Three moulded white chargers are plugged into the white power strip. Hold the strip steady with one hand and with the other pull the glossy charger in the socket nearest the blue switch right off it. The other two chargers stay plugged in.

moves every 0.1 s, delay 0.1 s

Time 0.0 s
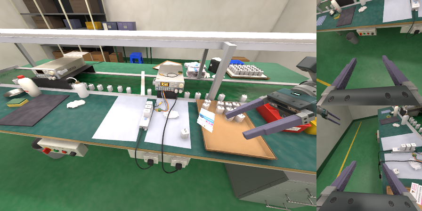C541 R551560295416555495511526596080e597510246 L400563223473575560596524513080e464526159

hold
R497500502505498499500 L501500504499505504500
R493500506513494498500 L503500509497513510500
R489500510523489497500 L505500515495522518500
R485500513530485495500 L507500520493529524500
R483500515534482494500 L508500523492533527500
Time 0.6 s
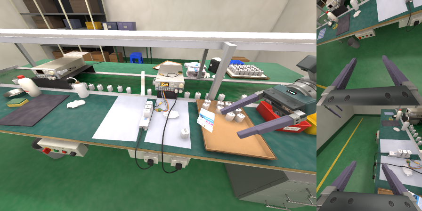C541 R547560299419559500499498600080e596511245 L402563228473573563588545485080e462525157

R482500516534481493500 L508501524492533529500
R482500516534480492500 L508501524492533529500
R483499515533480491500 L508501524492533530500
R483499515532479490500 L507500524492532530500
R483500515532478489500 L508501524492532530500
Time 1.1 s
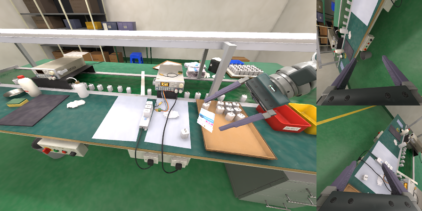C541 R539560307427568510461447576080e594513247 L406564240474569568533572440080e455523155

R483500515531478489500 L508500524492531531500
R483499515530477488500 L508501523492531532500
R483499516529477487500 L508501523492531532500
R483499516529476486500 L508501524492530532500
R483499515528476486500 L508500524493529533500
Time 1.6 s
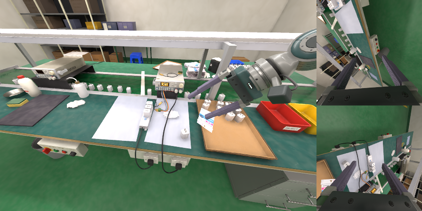C541 R530560315437575521427434519080e593514253 L410564252475564573457560432080e446520158

R483499515527475485500 L508501524493529533500
R483499515526475484500 L508501523493529533500
R483499515525475483500 L508501523493528534500
R484499515524474482500 L508501523493527535500
R484499515523474482500 L508501524493527535500
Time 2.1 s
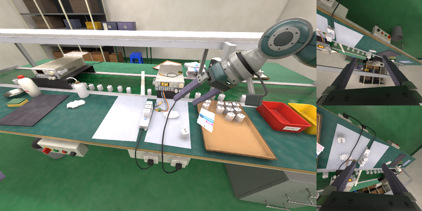C541 R521559323449580530417463458080e590511264 L414565264476558578408511463080e439519164

R484499516522473481500 L508502524492527535500
R483499515521473481500 L508502523493526535500
R483498515521473480500 L508502524493525536500
R484499515520473479500 L508502523493525537500
R483499515519473478500 L508501524493525537500
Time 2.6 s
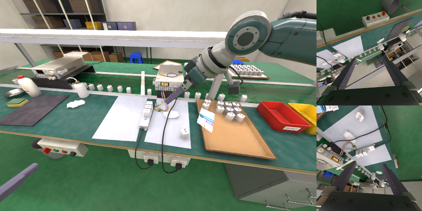C541 R513559330461583540443512419080e583509276 L418566276477553582414449508080e435519174

R483499515517472477500 L508502523493524537500
R483498514516472477500 L508502523494523537500
R484498515515472476500 L509502524493523538500
R483498515514472476500 L508502524492522538500
R483498515513472475500 L508502523491522537500
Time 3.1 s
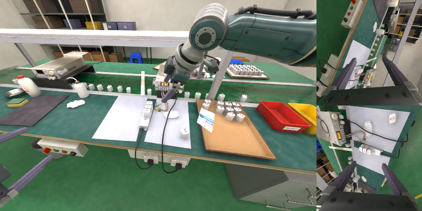C541 R504558338475584548500549413080e569509285 L422567288478547585474413542080e434518185

R483499514512472474500 L508503523490522538500
R484499514511472474500 L507503523490521538500
R484498515510472473500 L508504523490521538500
R484498515509472473500 L508504523490521538500
R483498514508472472500 L507503523490521538500
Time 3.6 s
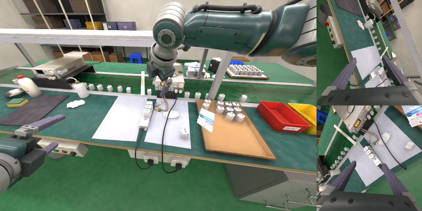C541 R496557346490583554562548438080e554505292 L426568300478547586548429551080e433515200

R483498514507472472500 L508503523490521538500
R483497515505473471500 L508504523490521538500
R483497515504473471500 L508504523490521538500
R485497512503477474500 L506503520491518533500
R489499509502482480500 L505503515493514526500
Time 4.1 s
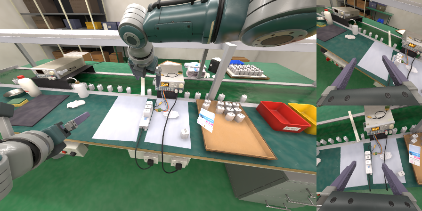C541 R488556353504580560597511478080e535499293 L430570312478547586593485532080e439510215

R493499506501488487500 L504502509495509516500
L502501504498504507500
hold
hold
hold
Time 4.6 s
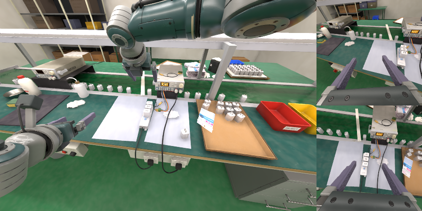C541 R486556354507579561599500489080e530497292 L431571314478547586597500524080e441510218

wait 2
Re501503501 Le494498501
Re502506502 L500499500e490500500
R500499500e503508503 Le488502499
Re503508504 Le488504498
Re503510504 Le488505498
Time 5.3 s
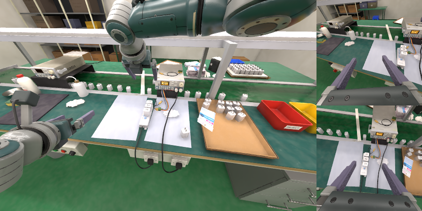C541 R486552354507579561599500489080e531497293 L431567314478547586597500525080e437507218

Re503511504 Le487505498
Re503512505 Le487506499
R500499501e503513505 Le487506499
Re502513504 Le487507499
Re502513504 Le488507499
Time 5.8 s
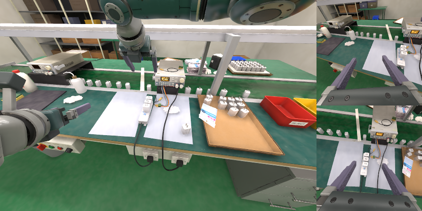C541 R486543355507579561599500489080e533494295 L431557314478547586597500525080e431500217

Re501513504 Le489507499
Re501514503 Le490507499
Re500513503 Le491508499
Re500513503 Le492507499
R500500500e500511503 Le493507499
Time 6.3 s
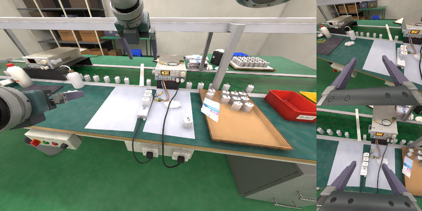C541 R486531355507579561599500489080e533489297 L431546314478547586597500525080e426492217

R500501500e499510502 L500500500e495506499
Re499509501 Le496505499
Re499508501 Le497505500
Re499506501 Le497504500
L500501500
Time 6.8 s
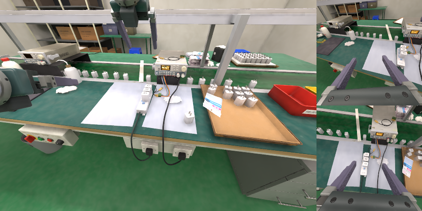C541 R486522354507579561599500489080e533484298 L431537314478547586597500525080e424486216

R500501500e500503500 Le499502500
hold
hold
hold
hold
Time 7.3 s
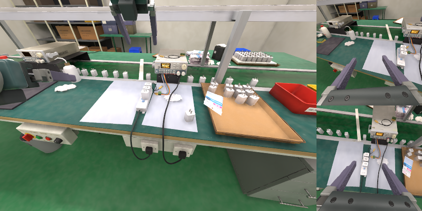C541 R486521355507579561599500489080e533483298 L431536314478547586597500525080e423485216

hold
R500502500 L500502500
R500506500e500506500 L500506500e500506500
R500511500e500511500 L500511500e500511500
R500517500e500517500 L500517500e500517500
R500521500e500520500 L500521500e500521500
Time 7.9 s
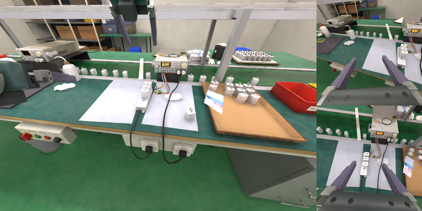C541 R486521355507579561599500489080e533484298 L431536314478547586597500525080e423485216

R500527500e501525500 L500527500e501526500
R501527500e501526500 L500528500e501526500
R500526500e500525500 L500526500e501525500
R500524500e500523500 L500524500e500524500
R500523500e500523500 L500522500e500523500
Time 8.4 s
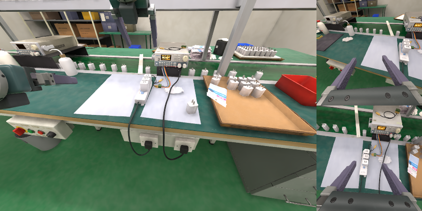C541 R486523354507579561599500489080e533484298 L431537314478547586597500525080e424486216

R500522500e500523500 L500522500e500522500
R500523500e500523500 L500523500e500523500
R500523500e500523500 L500523500e500523500
R500522500e500523500 L500522500e500523500
R500522500e500522500 L500522500e500522500
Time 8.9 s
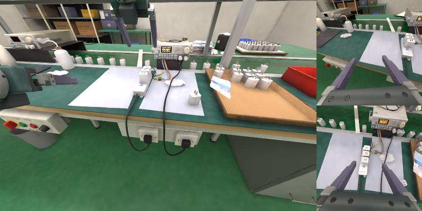C541 R486522355507579561599500489080e533484298 L431537314478547586597500525080e424486216

R500522500e500522500 L500522500e500522500
R500523500e500522500 L500523500e500522500
R500522500e500522500 L500522500e500522500
R500521500e500522500 L500521500e500521500
R500521500e500521500 L500521500e500521500
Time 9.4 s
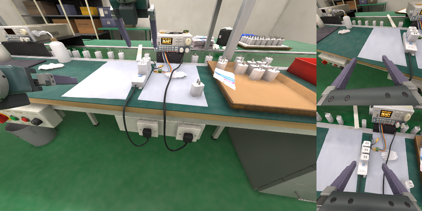C541 R486523355507579561599500489080e533484298 L431537314478547586597500525080e424486216

R500521500e500521500 L500521500e500521500
R500521500e500521500 L500521500e500521500
R500521500e500521500 L500521500e500521500
R500518500e500519500 L500518500e499519500
R500514500e500518501 L500514500e498517500
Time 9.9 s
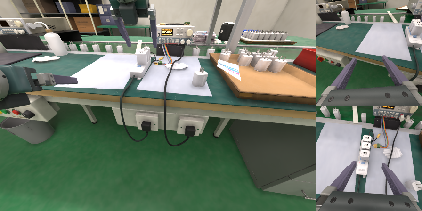C541 R486522354507579561599500489080e533484298 L431537314478547586597500525080e424486216

R500509500 L500509500e498509499
L500504500e499503499
Le500501499
hold
hold
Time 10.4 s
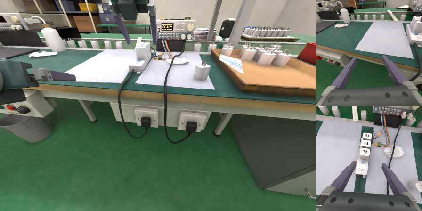C541 R486521354507579561599500489080e533483298 L431535314478547586597500524080e423485216

hold
R493508503502501500496
R486516507504502499500
R484528512507502499500
R488535515508502499500
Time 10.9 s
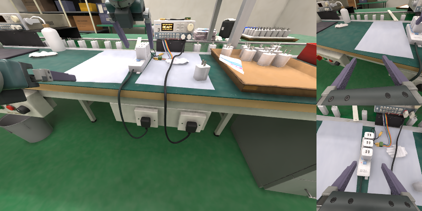C541 R482527357509576564599500487076e527485295 L431535314478547586597500525080e423485216

R494536514
R497531512
R499523510501500501500
R500516507
R501510504
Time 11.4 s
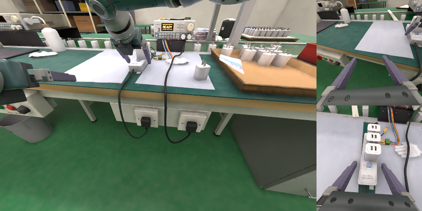C541 R481540363510573568599500485076e519489290 L431536314478547586597500525080e423485216

R501506502
R500503501
hold
hold
R500500500500500500464
hold
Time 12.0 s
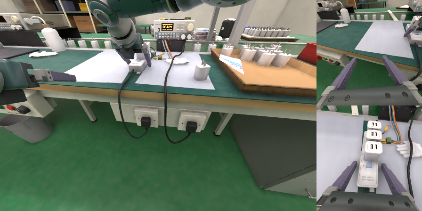C541 R481542363510573568599500485076e519489289 L431536314478547586597500525080e423485216

hold
hold
hold
hold
L500500500
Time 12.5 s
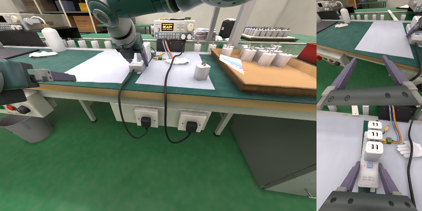C541 R481542363510573568599501485053e519489289 L431535314478547586597500525080e423485216

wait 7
R501498499
R500496496
R497495491
R492495486
R488496478
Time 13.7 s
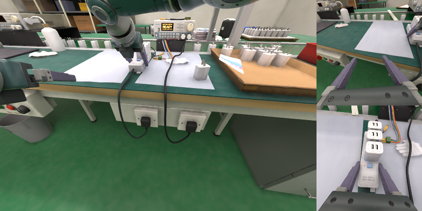C541 R480541361510573567599500485053e521490291 L431536314478547586597500525080e423485216

R485497470
R484498466
R485499467
R486500472
R489500477
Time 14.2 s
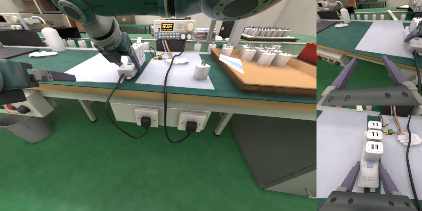C541 R473540346510573568599501485053e520493289 L431536314478547586597500525080e423485216

R492501484
R494502489
R496503494
R498502497
R499501499
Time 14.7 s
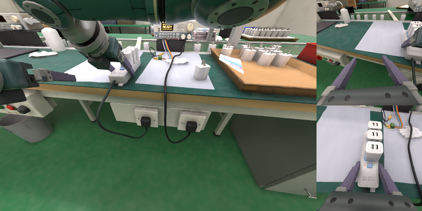C541 R470542339510573568599500485053e518494287 L431536314478547586597500525080e423485216

R500501500500500499515
hold
R500501500500500500500
hold
hold
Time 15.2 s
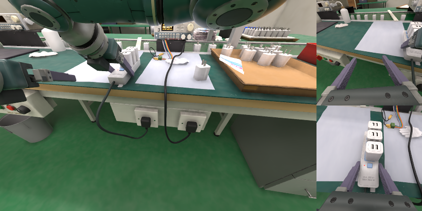C541 R470542339510573568599500485061e518494287 L431536314478547586597500525080e423485216

hold
R500499500
R500493500
R501486501498500500500
R502480504494500501500
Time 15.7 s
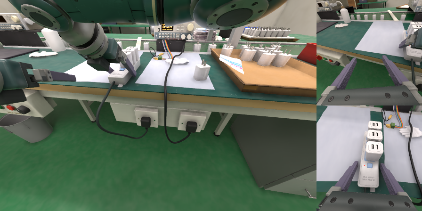C541 R470541339510573568599500485068e518493287 L431536314478547586597500525080e423485216

R503478506491500501500
R504481508490500501500
R504487509491500501500
R503494507494500501500
R502497504
